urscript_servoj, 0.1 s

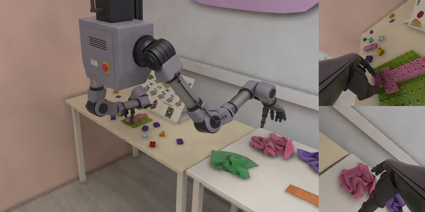R joints 23 23 87 24 -73 -1, 592 -425 195, 0 0 -100, 100 0 0, 96, tips 15 -12 123, 26 105 124, 5 106 125, -16 106 122, -40 102 103. L joints -10 -5 93 -40 -92 104, 312 350 24, 0 0 -100, 22 -98 0, 15, tips 15 -25 124, 22 -64 125, 5 -45 63, -12 -43 56, -28 -40 51. Torso joints 528. Base. Camera -765 -1086 910, 62 67 -41, 73 -68 1
servoj([0.3958, 0.4077, 1.5245, 0.4124, -1.2786, -0.0194]) # right
rq_move(0) # right
set_thumb([0.015, -0.012, 0.123]) # right
set_index([0.026, 0.105, 0.124]) # right
set_middle([0.005, 0.106, 0.125]) # right
set_ring([-0.016, 0.106, 0.122]) # right
set_little([-0.040, 0.102, 0.103]) # right
servoj([-0.1696, -0.0796, 1.6297, -0.7059, -1.6061, 1.8086]) # left
rq_move(216) # left
set_thumb([0.015, -0.025, 0.124]) # left
set_index([0.022, -0.064, 0.125]) # left
set_middle([0.005, -0.045, 0.063]) # left
set_ring([-0.012, -0.043, 0.056]) # left
set_little([-0.028, -0.040, 0.051]) # left
set_torso([0.528])
set_base([0.000, 0.000, 0.0000])

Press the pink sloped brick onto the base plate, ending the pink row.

servoj([-0.1645, -0.0767, 1.5924, -0.7031, -1.5805, 1.8298]) # left
rq_move(255) # left
set_thumb([0.022, -0.061, 0.109]) # left
set_index([0.019, -0.031, 0.109]) # left
set_little([-0.027, -0.040, 0.051]) # left
